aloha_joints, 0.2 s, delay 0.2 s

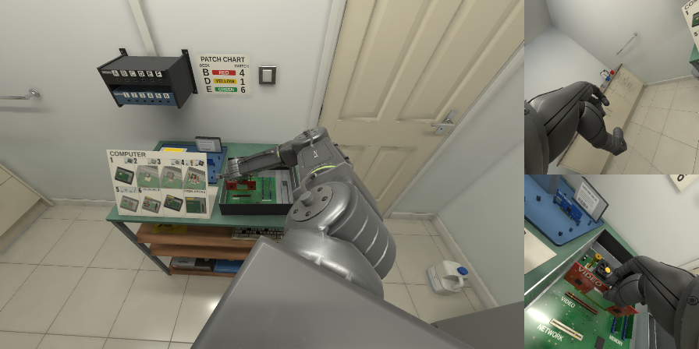R joints 42 67 -76 79 31 -55 101, 471 -538 115, 0 -1 -100, 48 -88 1, 0, tips 12 35 104, 20 44 105, 5 44 105, -9 36 47, -18 35 43. L joints 13 53 -8 127 29 -64 27, 531 300 378, 41 8 -91, -90 15 -40, 28, tips 13 -11 91, 13 -67 92, 5 -36 62, -8 -34 55, -18 -33 50. Torso joints 922. Base. Head -60 46. Camera 94 -71 774, 34 -60 -72, -87 -50 0
[0.222, 0.933, -0.139, 2.208, 0.509, -1.122, 0.464, 0.35, 0.013, -0.011, 0.091, 0.013, -0.067, 0.092, 0.005, -0.036, 0.062, -0.008, -0.034, 0.055, -0.018, -0.033, 0.050, 0.731, 1.176, -1.331, 1.374, 0.545, -0.954, 1.768, 0.00, 0.012, 0.035, 0.104, 0.020, 0.044, 0.105, 0.005, 0.044, 0.105, -0.009, 0.036, 0.047, -0.018, 0.035, 0.043, 0.922, 0.000, 0.000, 0.000, -1.051, 0.799]

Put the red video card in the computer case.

[0.222, 0.933, -0.139, 2.208, 0.509, -1.122, 0.464, 0.35, 0.013, -0.011, 0.091, 0.013, -0.067, 0.092, 0.005, -0.036, 0.062, -0.008, -0.034, 0.055, -0.018, -0.033, 0.050, 0.713, 1.161, -1.335, 1.358, 0.529, -0.926, 1.773, 0.00, 0.015, 0.049, 0.098, 0.018, 0.037, 0.102, 0.004, 0.037, 0.101, -0.009, 0.036, 0.047, -0.018, 0.034, 0.043, 0.922, 0.000, 0.000, 0.000, -1.049, 0.799]
